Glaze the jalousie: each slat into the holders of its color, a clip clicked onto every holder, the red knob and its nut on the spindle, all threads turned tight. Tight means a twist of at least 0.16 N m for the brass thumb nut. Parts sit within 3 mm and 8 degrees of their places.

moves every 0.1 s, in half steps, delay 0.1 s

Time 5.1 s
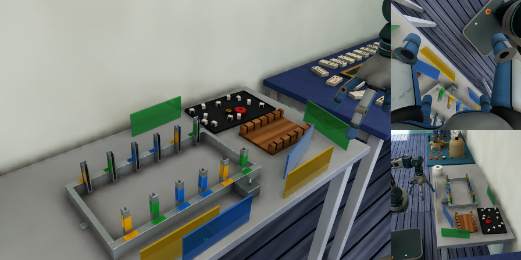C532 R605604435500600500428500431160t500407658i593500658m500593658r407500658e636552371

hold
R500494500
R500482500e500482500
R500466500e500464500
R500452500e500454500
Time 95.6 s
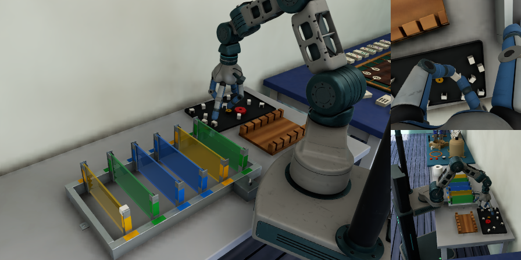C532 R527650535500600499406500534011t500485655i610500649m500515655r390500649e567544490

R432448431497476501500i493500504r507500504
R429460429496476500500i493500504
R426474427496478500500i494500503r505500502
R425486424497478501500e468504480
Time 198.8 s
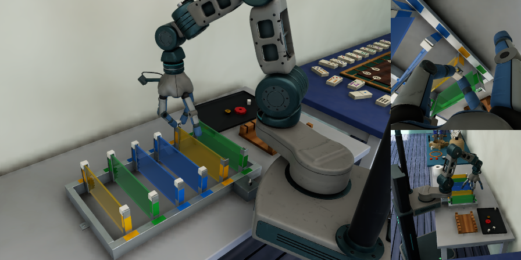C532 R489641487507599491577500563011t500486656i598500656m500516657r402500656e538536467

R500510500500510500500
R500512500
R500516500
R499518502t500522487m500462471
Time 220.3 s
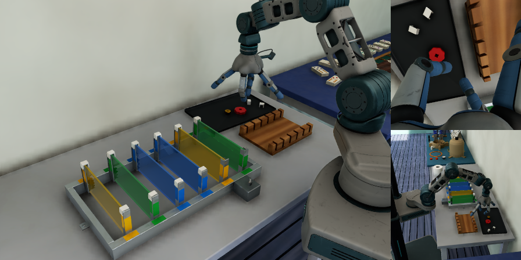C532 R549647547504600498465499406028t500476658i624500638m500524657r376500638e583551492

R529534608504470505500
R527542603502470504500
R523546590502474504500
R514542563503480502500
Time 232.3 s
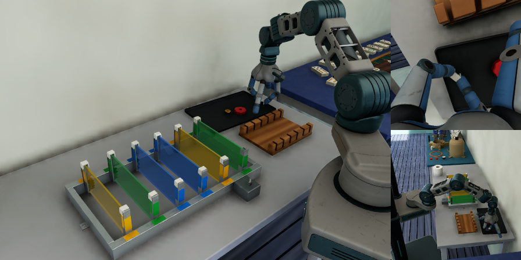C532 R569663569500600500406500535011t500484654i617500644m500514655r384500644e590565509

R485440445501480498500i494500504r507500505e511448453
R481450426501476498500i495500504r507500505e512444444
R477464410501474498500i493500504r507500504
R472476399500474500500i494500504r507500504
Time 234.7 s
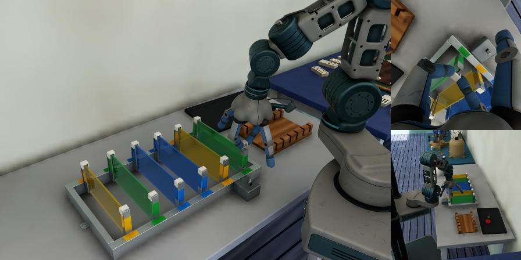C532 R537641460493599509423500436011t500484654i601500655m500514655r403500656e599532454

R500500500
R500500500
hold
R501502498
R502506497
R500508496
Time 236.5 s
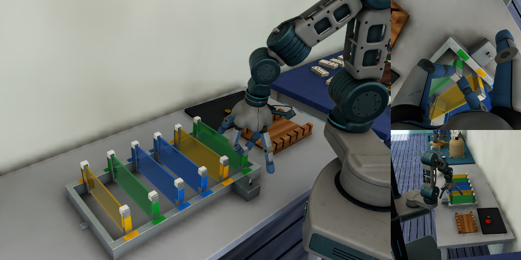C532 R537645460492599508423499436011t500484654i601500655m500514655r403500656e595532454

hold
hold
hold
R500500500
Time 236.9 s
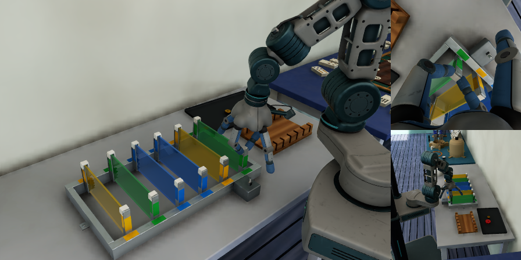C532 R537645459493599508423500436011t500484655i601500655m500514655r403500656e595532454

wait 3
Rt500521488i499500500m500468477
R499502502501502498500t500508496m500487493
Rt500499500i501500500m500501500
R499496502t500497500i501500500m500503500
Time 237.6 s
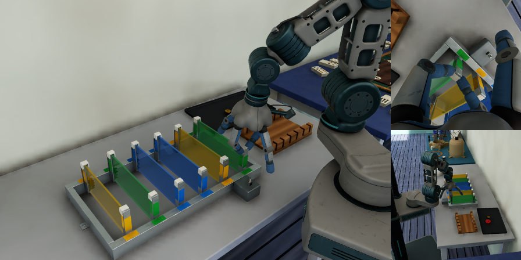C532 R537645460493599509423500436012t500484655i600500655m500515655r403500656e595532454

R499478502t500496500m500504500
R500460500
R500466500i503500498m500503500r497500498
R500482500t500497501i512500493m500505501r486500492
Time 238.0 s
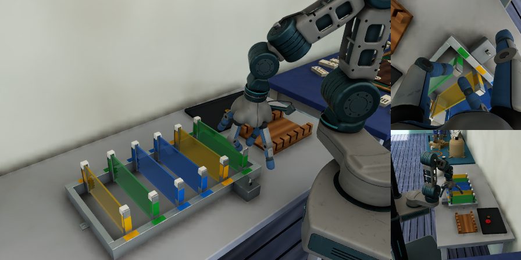C532 R537641460493599509422500437020t500480655i601500655m500519655r403500656e599532454

Rt500497502i517500489m500505502r482500489
Rt500496502i516500488m500505502r484500490
Ri512500491r489500492
Rr492500494
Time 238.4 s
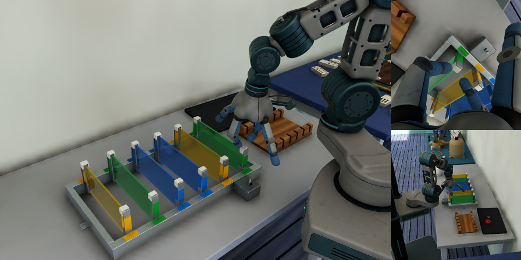C532 R537639460493599509422501437028t500476657i616500645m500523657r387500647e600532454

Rt500498500i504500496m500502500r493500494
Rt500490503i498500501m500511503r499500499
Rt500468507i488500509m500532507r510500508
Rt500447504i478500515m500552504r521500515
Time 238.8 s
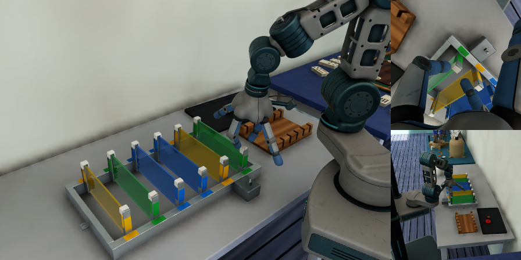C532 R537639460494599509422501437036t500472658i622500640m500527658r379500640e600532454

Rt500447497i476500514m500556497r525500515
Rt500463494i482500510m500541494
Rt500482495
Rm500509497
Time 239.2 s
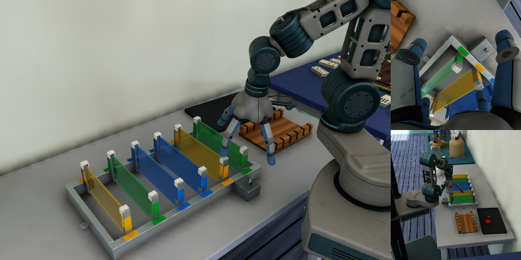C532 R537639460494599509422501437153t500413660i598500656m500585660r402500656e600532454

hold
R501498503t500506499i493500500m500495499r507500500
R501490513500504500500t500512500i487500500m500488500r513500501
R501484529500508500500m500488500r512500500
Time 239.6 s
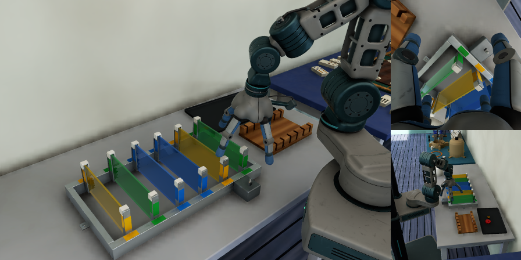C532 R537639460494599509423501437160t500408658i593500658m500592658r407500657e600532454

R504486562498514499500t500511500i490500499m500489500r511500500
R507494590498518499500t500511499i490500499m500489499r511500499
R508504607498522499500t500511500i489500500m500489500r511500500e484502518
R508514611498524499500t500511500i488500500m500489500r511500500e472506530
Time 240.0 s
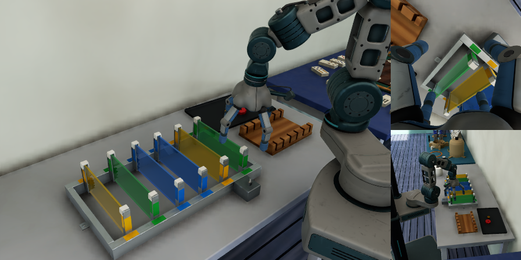C532 R538636472495600508417500444134t500424658i578500658m500577658r423500658e601532455

R509522612497524498500t500512500i488500500m500488500r512500500
R508526611498522499500t500511500i489500500m500489500r511500500
R506526610498522499500t500511500i488500500m500489500r511500500
R508526611498524499500t500512500i488500500m500488500r512500500
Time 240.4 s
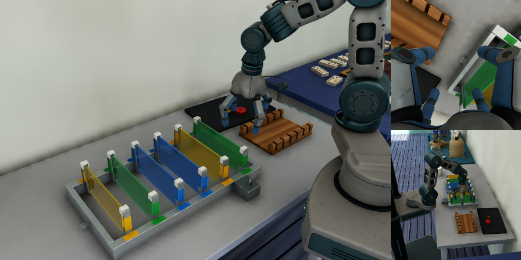C532 R540640495498600506409500459106t500438658i564500658m500564658r436500658e594534462

R508528611498524499500t500512500i488500500m500488500r512500500
R508528611500524500500t500512500i488500500m500488500r512500500
R509526610500524500500t500512500i488500500m500488500r512500500
R507526609498524499500t500507500i488500500m500488500r512500500
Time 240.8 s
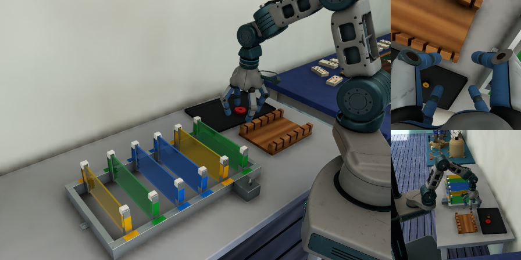C532 R543646519500600504403501476078t500453658i550500658m500550658r450500658e586540476

R506528610497522501500t500506500i494500500m500494500r506500500
R506530610497522501500t500504500i494500500m500494500r506500500
R506534603500522500500t500504499i495500499m500495499r505500499
R505540593500522500500t500509497i486500496m500486496r514500496
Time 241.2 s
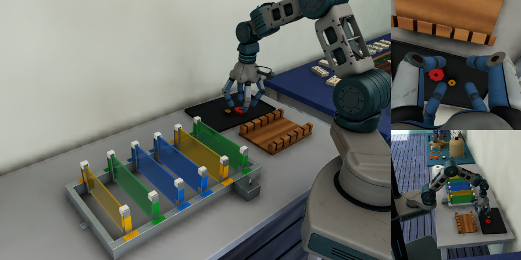C532 R545652543500600501400500492059t500462658i540500658m500540658r460500658e581550491

R502538565500516500500t500500499i498500500m500499500r501500500
R500532538500510500500t500498501r498500501
R496516514i505500502
R498504503502502501500
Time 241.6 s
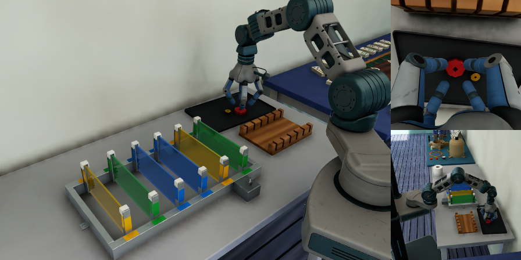C532 R546660557501600499400501505051t500465657i534500657m500534657r465500657e577561502

hold
hold
R498500499
hold
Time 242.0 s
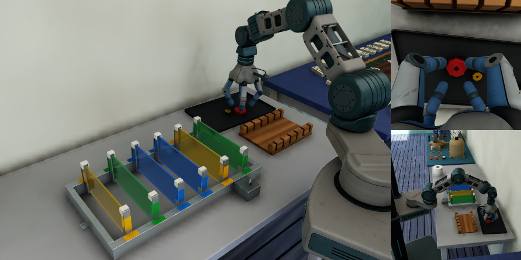C532 R546660558500600500400500505055t500463658i536500658m500537658r463500658e577561502

R499504497t500503499i496500499m500496499r504500499
R498512496t500506498i491500497m500491497r509500497
R497520498t500502499i496500499m500496499r504500499
R498524499t500499501i502500501m500501501r499500501e501516506
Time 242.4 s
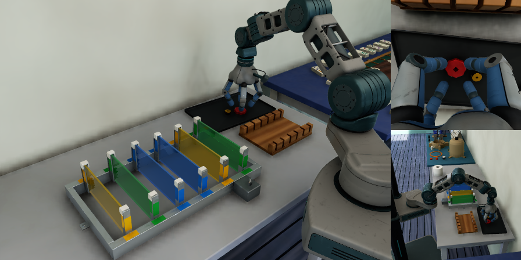C532 R546662557500600500400500505049t500466657i533500657m500534657r466500657e577561502

R500524500t500502502i499500502m500499502r501500502
R501520498t500503501m500498501r502500501
R498514499t500505500i495500500m500496500r505500500
Ri498500500r502500500
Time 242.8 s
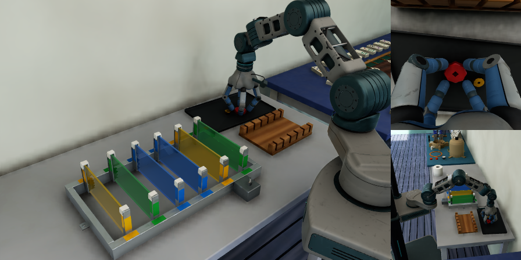C532 R546666557500600500400500505044t500468658i531500658m500531658r468500658e577564504

Rt500511495i483500493m500484493r517500493
Rt500521490i468500483m500469484r531500484
R500492500t500526486i461500476m500462477r539500476
R500474500t500525487r538500477
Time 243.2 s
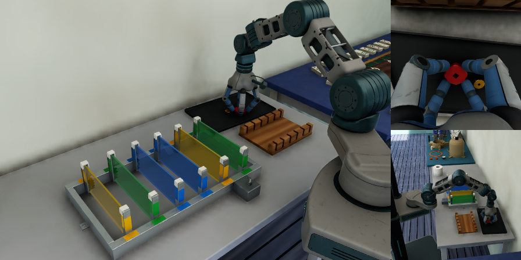C532 R546667557500600500400500505039t500471657i529500657m500529657r471500657e577565504

R500460488500496500500t500525487i461500476m500461476r539500476
R500454469500492500500t500526486i460500474m500460474r540500474
R499452442500488500500i459500474m500459474r541500474
R497454415500484500500
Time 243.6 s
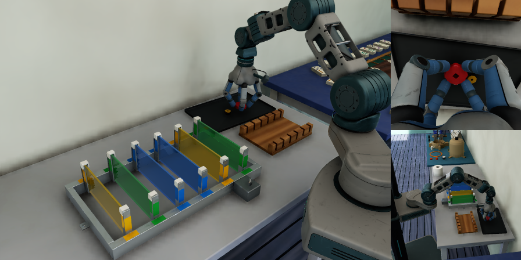C532 R546659553500600500400500502038t500472656i528500657m500529657r471500657e578559500

R496460398500482500500t500527486i459500473r541500473
R497466389498482499500
R498470387498482499500
R496470386498480499500
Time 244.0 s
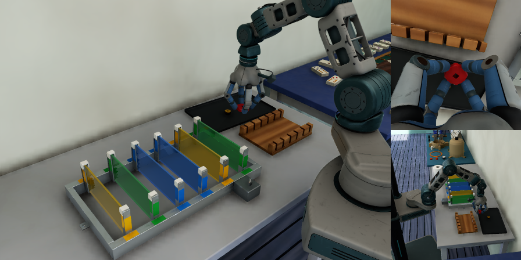C532 R545651531500600501401500489038t500472656i528500657m500529657r471500657e582546487

R496470386498480499500
R496472386497480501500
R496472386497482501500
R496472386498482499500
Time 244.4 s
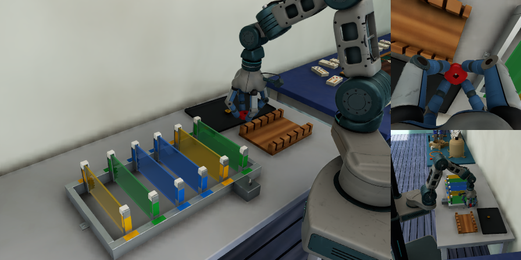C532 R544645508500600501403500475038t500472656i528500657m500529657r471500657e588537472

R496472386498480499500
R496472386497480498500
R496472386497482498500
R495474385498482499500
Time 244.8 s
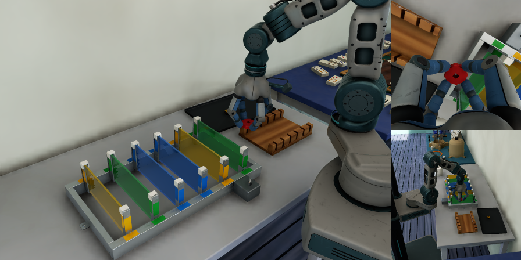C532 R543638484500600501408500462038t500472656i528500657m500529657r471500657e596533459

R495480385498480499500
R496486384498480499500
R495498388498480499500
R495512392498482499500
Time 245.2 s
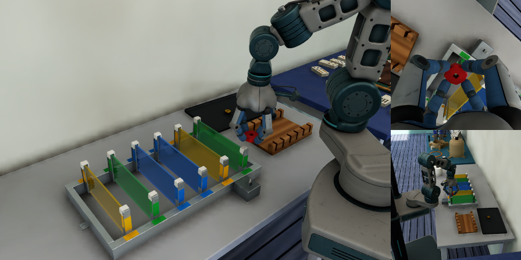C532 R542635460500600501414501449038t500472656i528500657m500529657r471500657e603532454

R497536408498482499500
R496566431497484501500
R497574456497486501500e433502486
R499560476497490501500e448506486
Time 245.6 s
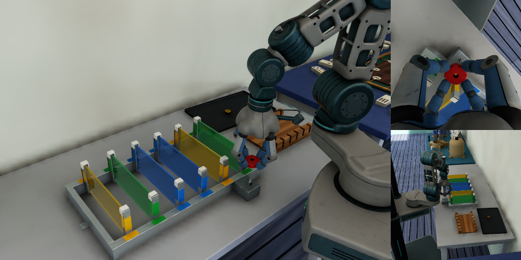C532 R541645442500600501421501439038t500472656i528500657m500529657r471500657e596532453

R500536488498494499500
hold
R498502499499498502500
hold
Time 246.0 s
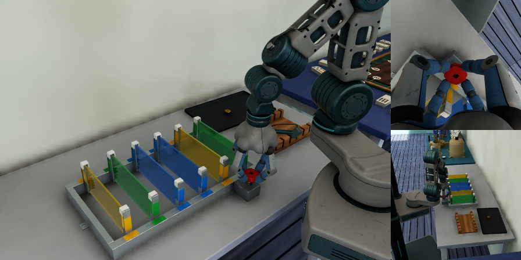C532 R541651440501600500423501436038t500472656i528500657m500529657r471500657e588533452

hold
Rt500526486i459501473r541501473
R499500502500502500500
R501502503500506500500
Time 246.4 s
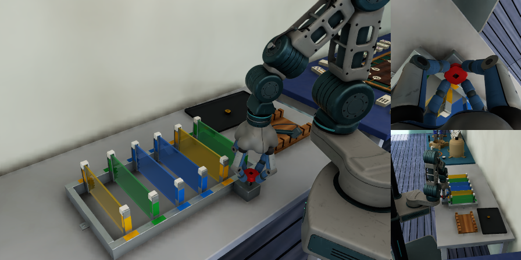C532 R541651440500600500424500436038t500472656i528500657m500529657r471500657e588533452

R501502503500508500500i459501473m500459473r541501473
R502502501501508498500i458501473r542501473
R502504501500506500500i458501473r542501473
R500506500500504500500i458501473r542501473
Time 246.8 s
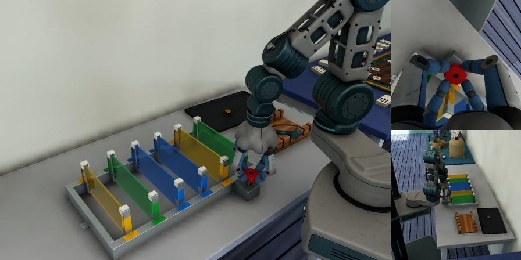C532 R541652441500600500420501440038t500472656i528500657m500529657r471500657e588533452

R500506500i458501473r542501473
R500508500t500526487i458501473r542501473e496504502
R500510500i458501473r542501473e497506498
R502510501i458501473r542501473e496506500
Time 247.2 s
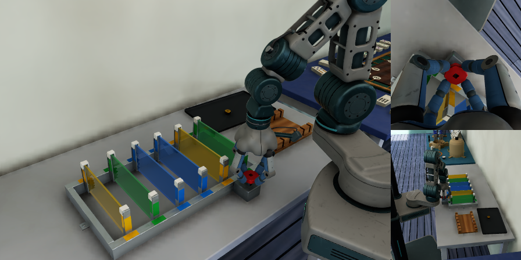C532 R541654441500600500420501441038t500472656i528500657m500529657r471500657e587533451

R500510500i459501473r541501473e495506497
R500512500i459501473r541501473e495506497
R500510500i459502473r541502473e493506496
R500510500i459502473r541502473e490504496
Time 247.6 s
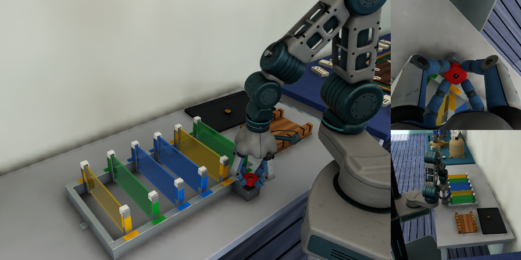C532 R541656441500600500419501441038t500472656i528500657m500529657r471500657e586535451

R500512500i459502473r541502473e495506497
R499512502i459502473r541502473
R500510500i459502473r541502473
R500510500i459502473r541502473
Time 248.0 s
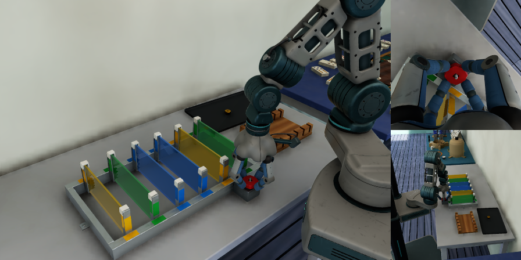C532 R541658441500600500420500441038t500472656i528500657m500529657r471500657e584536450

R500510500i459502473r541502473
R500500500i458502473r541502473
Ri458502473m500459473r542502473
Ri458502472r542502472
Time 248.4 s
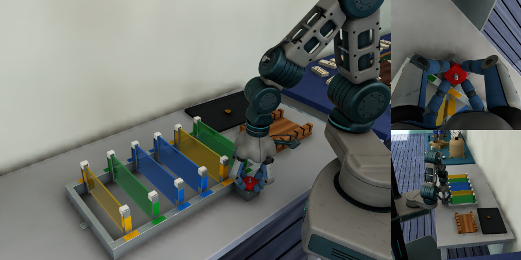C532 R541659441500600500420500441038t500472656i528500657m500528656r471500657e583536450

Ri458502472r542502472
Ri458502472r542502472
Ri458502472r542502472
R502500501t500520491i467502481m500467482r533502481
Rt500507497i488501495m500488495r512501495
R502498501498500499500t500499500i501500500m500501500r499500500
Rt500497500i503500500m500503500r497500500
R502494501t500496500i504500500m500504500r496500500e513502501
R502474501
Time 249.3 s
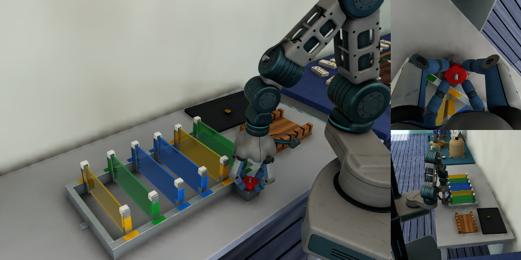C532 R541659441501600499420500441043t500469657i531500657m500531657r469500657e584536450

R502456501t500502501i498500500m500501500r503500500
R499452502t500506499i489500497m500489497r511500497
R497452508500498500500t500515494i475500490m500476490r524500490
R499436521t500504501i497500501m500497501r503500501
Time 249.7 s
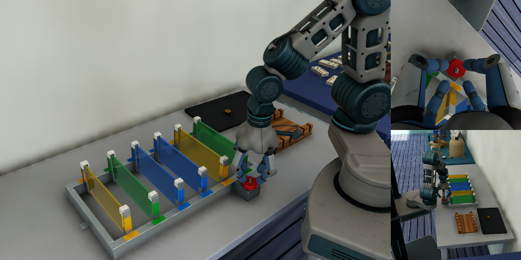C532 R541651441500600499420500441043t500470657i530500657m500532656r470500656e591535452

R498422537500498500500i504500503m500503503
R495434563500496500500t500502500i496500500m500497500r504500500
R492460587t500499501i503500502m500504502r496500502
R490486605501498498500i504500502m500503502
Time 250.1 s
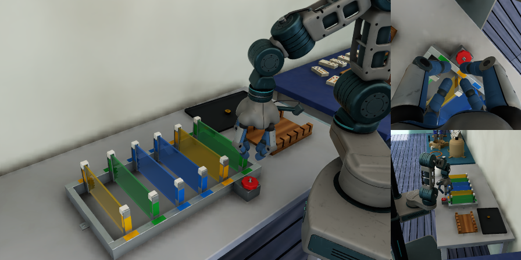C532 R541637449500600499421499439029t500475657i523500656m500524656r477500656e602533454

R490502612501498498500
R489510614502496501500i504500501
R488516616502496501500t500499500
R489520614
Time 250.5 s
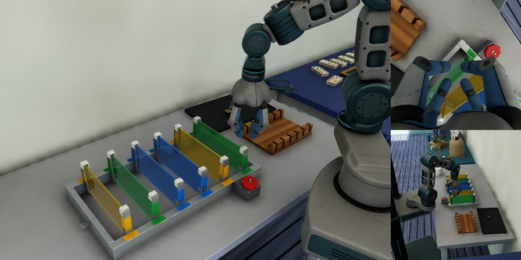C532 R539636472500600499422500437033t500474658i526500658m500526657r475500657e599534457

R489526614503498499500
R490528612502496501500
R490530612
R490530612502498501500e464536560
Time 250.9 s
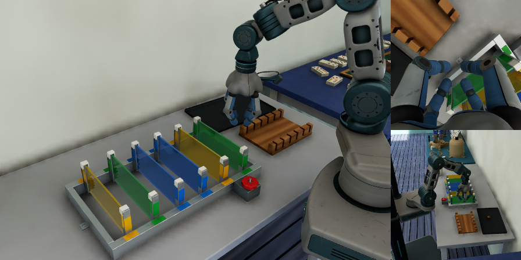C532 R537641496501600499424500435034t500474657i526500657m500526658r474500657e590537466

R489530611503496499500
R489530611
R486530612503498502500
R488530613503498502500
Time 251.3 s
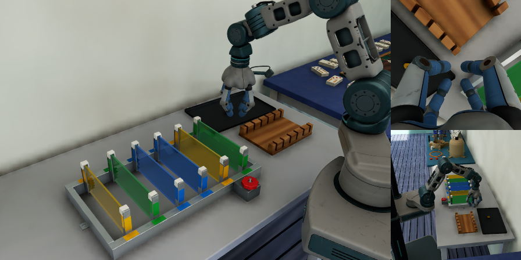C532 R536647520501600499425500434034t500474657i526500657m500526658r474500657e583545480

R489532611502496501500
R490538605
R489544595502498501500
R492540568503498502500
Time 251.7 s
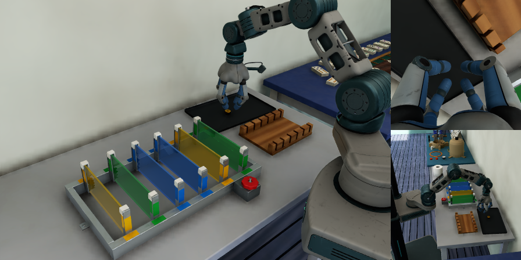C532 R534653543501600498427500432034t500474657i526500657m500526658r474500657e576557494

R494534539
R495520516
hold
R497500501
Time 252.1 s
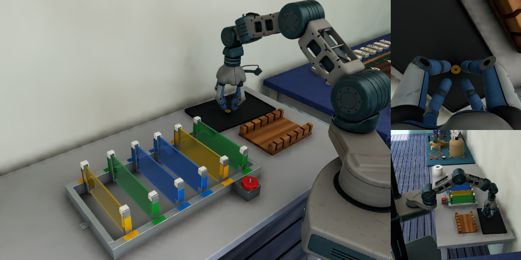C532 R534660553500600499427500431034t500474657i526500657m500526658r474500657e573565501

hold
hold
R499508497501498498500
R498516496
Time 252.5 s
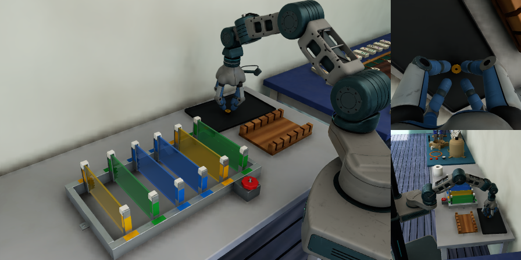C532 R533660553500600500427500431034t500474657i526500657m500526658r474500657e572565501

R498522496
R499524497t500506500i494500500m500494500r505500500
R501524498t500503499i496500499m500495499r504500499
R500520500t500513494i481500491m500480491r519500491
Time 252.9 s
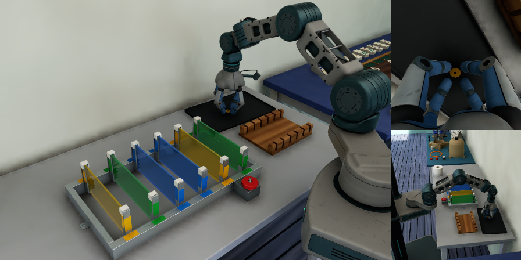C532 R533665553501600500428501431029t500476658i524500657m500524658r476500657e571567501

Rt500505500i496500500m500495500r504500500
R500502500t500499502i504500502m500502502r496500502
R500502500t500507497i487500494m500487494r513500494
R500502500t500519487i469500479m500469478r531500479
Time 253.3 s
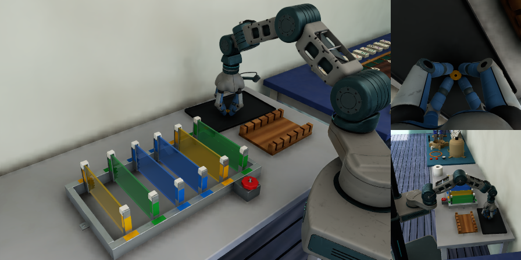C532 R533667553501600500428501431021t500480657i521500657m500520657r479500657e571568502

R500486500t500527481i460500469m500460467r540500469
R502468497t500525483m500461469r538500471
R503456483t500524484i463500471e518476483
R503452466500498500500
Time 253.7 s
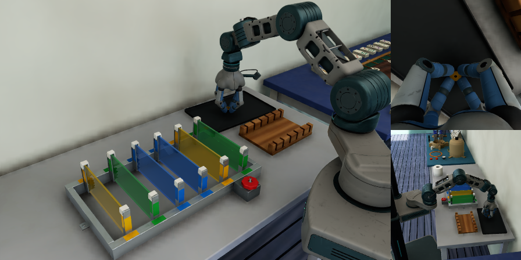C532 R533663552501600500428501431016t500482654i517500655m500517655r483500655e571566501

R504452438500496500500r537500472
R505456413500496500500
R508462398500496500500
R510468395497496501500
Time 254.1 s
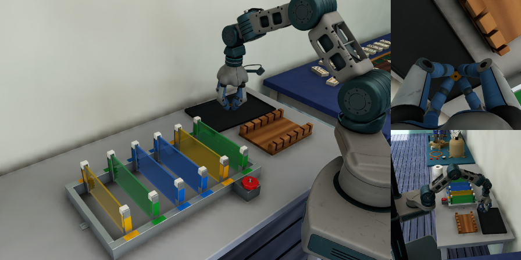C532 R534653538500600501430501429016t500482654i517500655m500517655r483500655e577556492

R510472395497494501500
R508472394498494499500
R508470394498496499500
R508472394498496499500
